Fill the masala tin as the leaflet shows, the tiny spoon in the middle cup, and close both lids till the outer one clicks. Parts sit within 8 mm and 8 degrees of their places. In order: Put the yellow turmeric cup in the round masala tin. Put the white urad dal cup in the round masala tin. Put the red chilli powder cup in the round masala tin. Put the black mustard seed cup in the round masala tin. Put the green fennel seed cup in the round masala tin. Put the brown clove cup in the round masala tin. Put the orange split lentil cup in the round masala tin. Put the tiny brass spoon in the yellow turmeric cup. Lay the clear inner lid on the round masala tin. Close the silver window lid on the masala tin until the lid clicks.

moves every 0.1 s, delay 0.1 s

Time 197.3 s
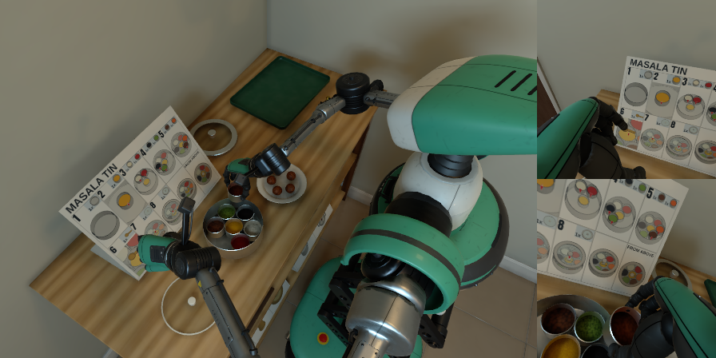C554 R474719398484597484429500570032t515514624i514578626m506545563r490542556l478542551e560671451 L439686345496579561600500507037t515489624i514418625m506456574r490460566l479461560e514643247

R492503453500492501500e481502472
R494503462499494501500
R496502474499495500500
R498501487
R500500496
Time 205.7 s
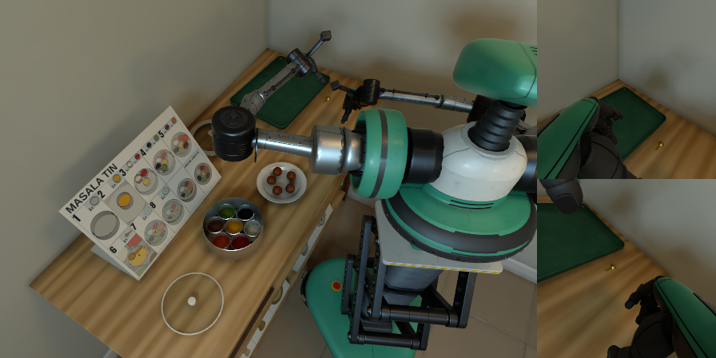C554 R568721485481598503522501598037t515511624i515582626m506544574r490540566l478539559e654673434 L537686497554579530549500413070t515512623i515397625m506456574r490460566l479461560e480643385

hold
L500499499
hold
hold
R510496498500500502500 L504508506499498502500t500497501i500504501
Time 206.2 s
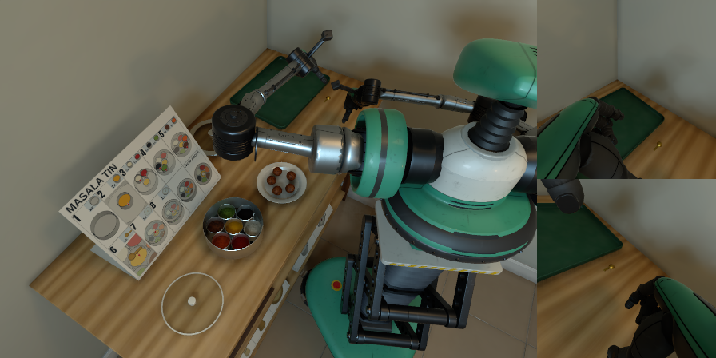C554 R568721485481598504522501598037t515511624i515582626m506544574r490540566l478539559e654673434 L537686496554579530549500413070t515512623i515397625m506456574r490460566l479461560e480643387

R522492495501500504500 L508517512498495504500t500491502i500510501
R535489494501500505500 L513527519496493506500t500489501i500511500
R543487493501500507500 L516535524495491508500t500488500
R547486492501500508500e558500492 L517540526494490509500t500491497i500508490
R549487491501500508500e558498487 L517541525494490509500t500491492i500511483
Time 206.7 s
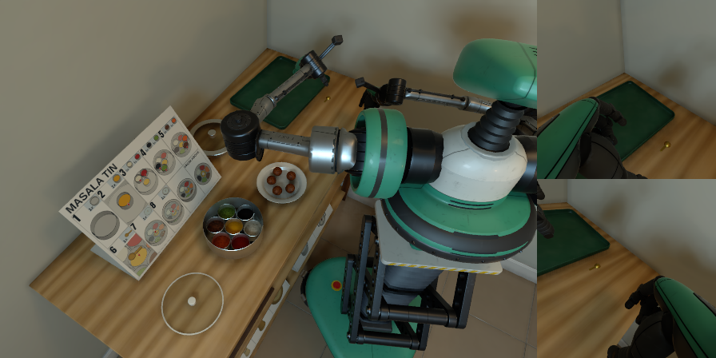C554 R583716482472596506522500598037t515511624i515582626m506544574r490540566l478539559e671675433 L542699505543585530558500419050t515499624i515410625m506456574r490460566l479461560e483659399

R549488490501500508500e558499481 L516542524494490508500t501488484i501510484
R550490490500500508500e557500475 L515543523493489508500t501490485i501509491
R551492491501500507500e556498470 L515544522493489508500t501490490i502510498
R551494491501500507500e554496464 L515543522493489508500t501489496i501511500
R551496491501500508500e551493459 L513543522493490508500t501490499i501505500
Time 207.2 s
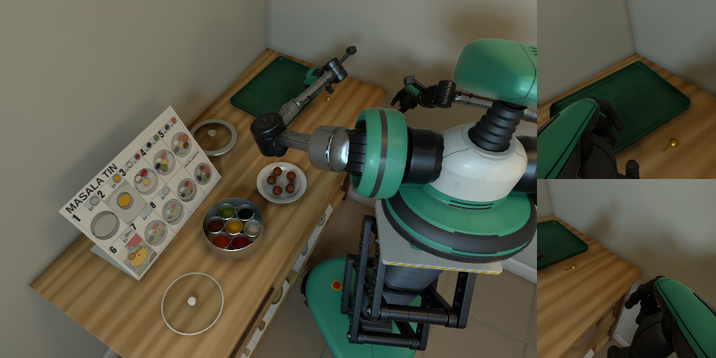C554 R609710476459591510522499598037t515511624i515582626m506544574r490540566l478539559e702675422 L550723517525594524572499431025t516482607i517429608m506456574r490460566l479461560e501679419

R551498490501500508500 L512541520493491507500t501490500i501505500
R551500490501500508500 L509534515494492505500i500504500
R550502491501499508500 L506522511497494504500t500502500i500503499
R549504491501499508500 L502511505499497503500t499503499i500505498m500500499r500500499l500500499
R546505491501500508500 L501503501t500500499i500501500m500500501r500500501l501500500
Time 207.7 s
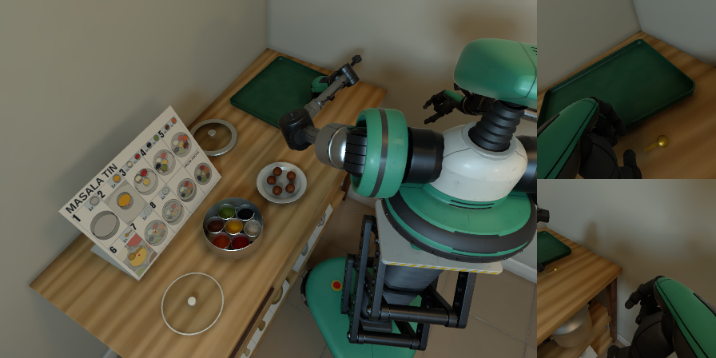C554 R636710471447584512522500598037t515511624i515582626m506544574r490540566l478539559e726669396 L554740525512598517581500442012t517473607i518436608m506456574r490460566l479461560e520687431

R536504492501500506500 Lt500496500m500500501
R526503495501500504500 L500500500t500499500i500500501m500500501r500500501
R514502498 Lt500497499i500504498m500500498r500500498l500500499
Lt500500499i500501499m500500499r500500499l499500500
Lt500499500i500499500m500500501
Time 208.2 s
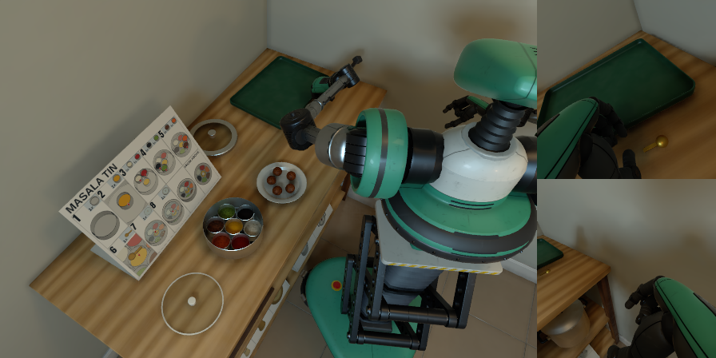C554 R651711468440579513522500598037t515511624i515582626m506544574r490540566l478539559e734661378 L554741525512598517581500442008t517470606i518439607m506457573r490460565l479461559e521687431

Lm500500501r500500501
L500500500499500500500l501500500
L502502502497500501500
L504505504495499503500
L506509506492499506500
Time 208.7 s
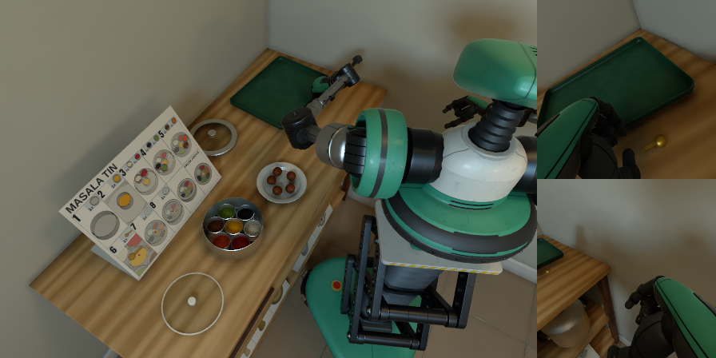C554 R650711468440579513522500598037t515511624i515582626m506544574r490540566l478539559e734661378 L555741526511598514581500442008t517470606i518437608m506457574r490460566l479461560e523687432

L507511507490500507500
L507510506491500506500
R500499500 L505508503494499505500
L502508501
L500509500499500501500
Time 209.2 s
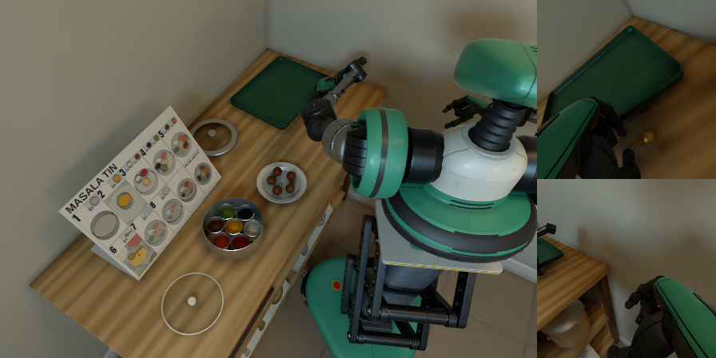C554 R651711468440579513522500598037t515511624i515582626m506544574r490540566l478539559e734661378 L558747528500600500582500443008t517470606i518437608m506457574r490460566l479461560e537685439

L500509500
L500508500
hold
hold
L498503500
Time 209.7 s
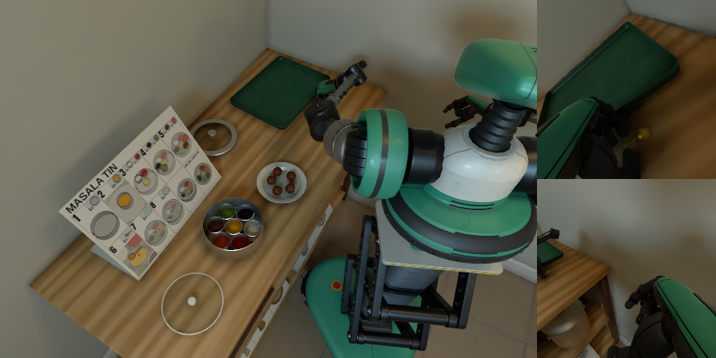C554 R651711468440579513522500598037t515511624i515582626m506544574r490540566l478539559e734661378 L558750528500600500582500443008t517470606i518437607m506457574r490460566l479461560e539685439

Li499498500
Li499498501
L498501500
L498500500t500497500i500502501
Lt500495500i500505500
L499500500i501505500
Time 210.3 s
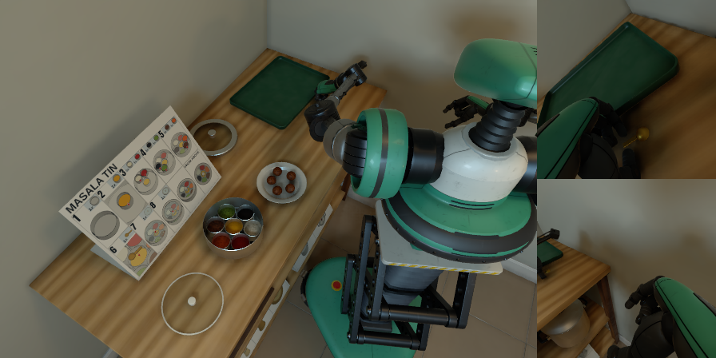C554 R651711468440579513522500598037t515511624i515582626m506544574r490540566l478539559e734661378 L558750528500600500582500443008t517470606i518437608m506457574r490460566l479461560e539685439

Li501505500
Lt500498500i500505500
Li500505500
R500500500 Lt500498500i500505499
Lt500497500
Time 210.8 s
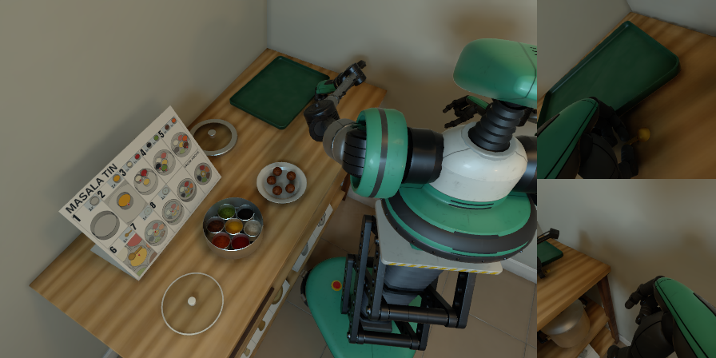C554 R650711468440579513522500598037t515511624i515582626m506544574r490540566l478539559e734661378 L557750528500600500582500443000t517464606i519445608m506457574r490460566l479461560e539685439

Lt500497500i500503499
Lt500500499i500502499r500500499
Lm500500498r500500498l500499498
hold
Lt501498499i501503499m500500498r500499498
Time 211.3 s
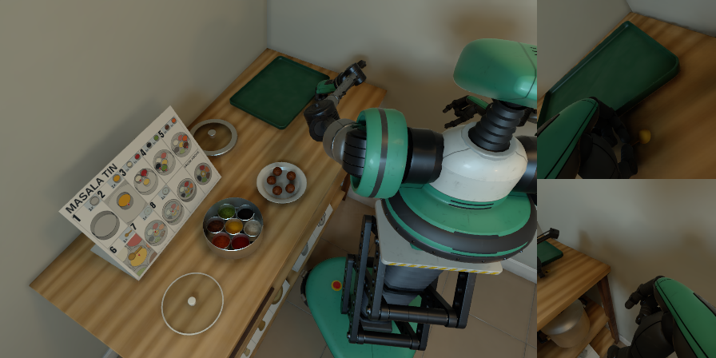C554 R650711468440579513522500598037t515511624i515582626m506544574r490540566l478539559e734661378 L557750528500600500582500443000t517464606i519447608m506457573r490460565l479461559e539685439

Li500502499m500500498l500500499
Lr500499498l500500499
L500498500501500500500
L500492500503500498500e489497499
L500486500505500496500
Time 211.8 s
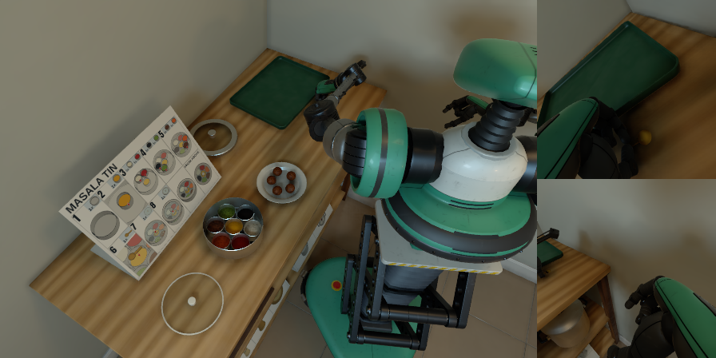C554 R650711468440579513522500598037t515511624i515582626m506544574r490540566l478539559e734661378 L558750528500600500582500443000t517464606i519448608m506457571r491459562l479460557e539685439

L501482502506500495500
L503481504507500495500
L504482506506501496500
L505484507504502498500
L504489506499506501500
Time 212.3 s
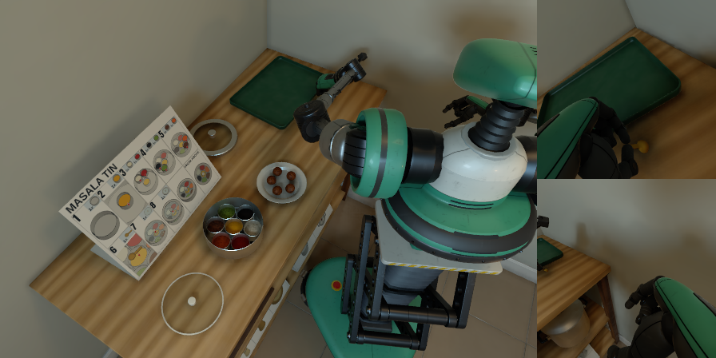C554 R650711468440579513522500598037t515511624i515582626m506544574r490540566l478539559e734661378 L559741530508599511582500442000t518464606i519448608m506457570r491459562l479460557e531684437

L503495503494510504500
L501499502491513507500
L501498502491514509500
L502499501491515509500
L502499501492515510500
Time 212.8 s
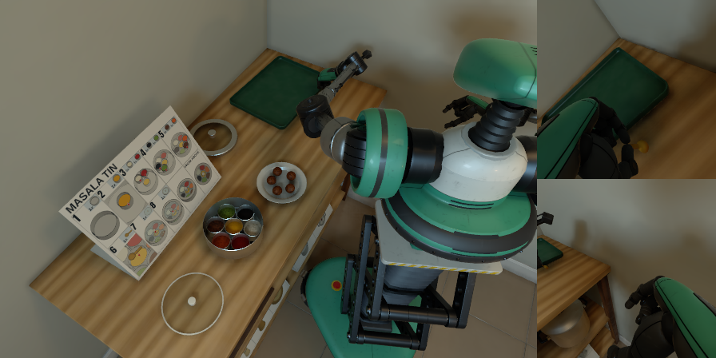C554 R650711468440579513522500598037t515511624i515582626m506544574r490540566l478539559e734661378 L560738532500600500570500428000t518464606i519448608m506457570r491459562l479460557e534681440

L501500501492514510500
L502499501493514511500
L502500501494514511500
L502500501494514511500
L503500500495515512500
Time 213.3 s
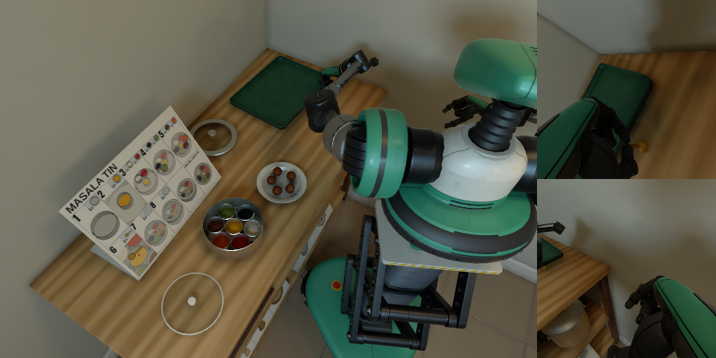C554 R650711468440579513522500598037t515511624i515582626m506544574r490540566l478539559e734661378 L560738532479597489548500412000t518464606i519448608m506457570r491459562l479460557e538679442

L502500500495515512500
L502500500496514512500
L503500500497513512500
L505503500497510512500
L507505501497506511500
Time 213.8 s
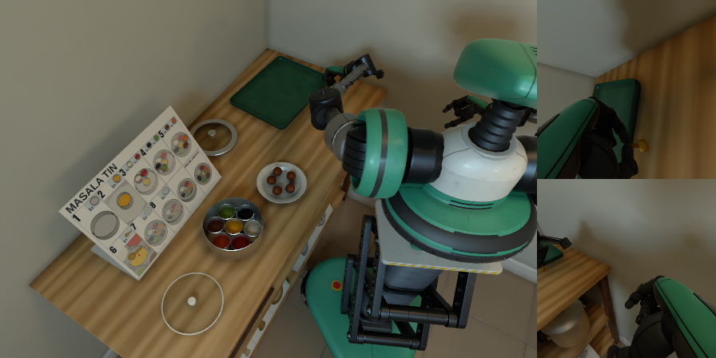C554 R650711468440579513522500598037t515511624i515582626m506544574r490540566l478539559e734661378 L561738532455589490523500403000t518464606i519448608m506457570r491459562l479460557e541678443

L512505502499503505500
L516506503501501497500
L517507503502500492500
L517507502502500490500e504499501
L513507502502500487500e494501499
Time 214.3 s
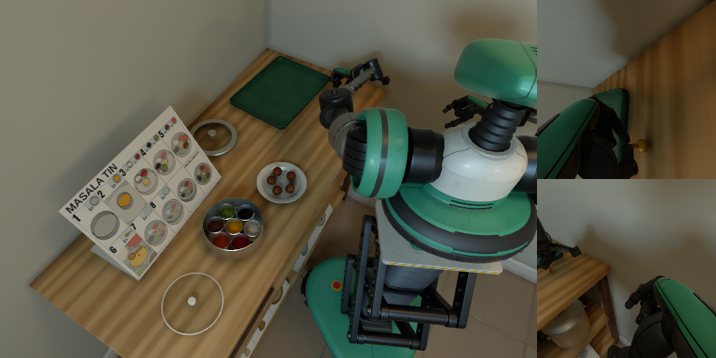C554 R651711468440579513522500598037t515511624i515582626m506544574r490540566l478539559e734661378 L567741533451587491517500401000t518464606i519448608m506457570r491459562l479460557e549678444

L507507502503500484500e484505497
L504508501503500482500i500501500e478508494
L503507501504500481500e477508493
L502509500504500482500
L502508500503500483500
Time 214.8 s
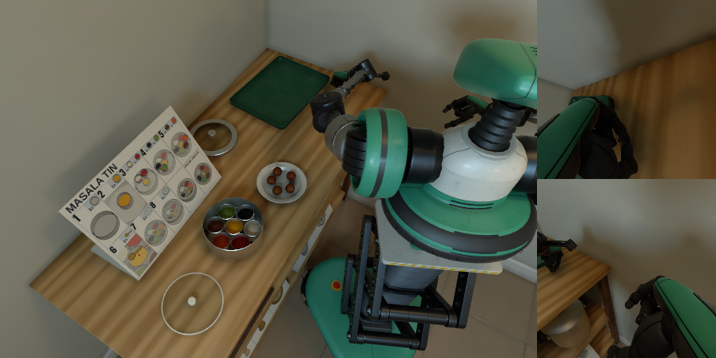C554 R650711468440579513522500598037t515511624i515582626m506544574r490540566l478539559e734661378 L573746534478598496517500401000t518462606i519449607m506457570r491459562l479460557e541681442

L502507500502500486500t500499500i500501499
L501505500502500490500
L500502500501500494500t500501500i500498500m500499501r499501501
Lt500505502i499492501m500500502r499500502l500500502
Lt500507501i499489501m500500502
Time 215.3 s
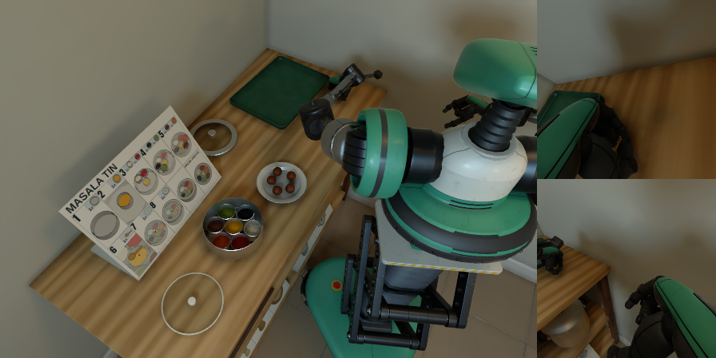C554 R650711468440579513522500598037t515511624i515582626m506544574r490540566l478539559e734661378 L574749534500600499517499401000t518462606i519449607m506457570r490459562l479460557e535684438

Li499491500m500500502r500500502
Li499495500m500500502r500500502l500500501
hold
Lr500500501
L500498499i500499500l501501501
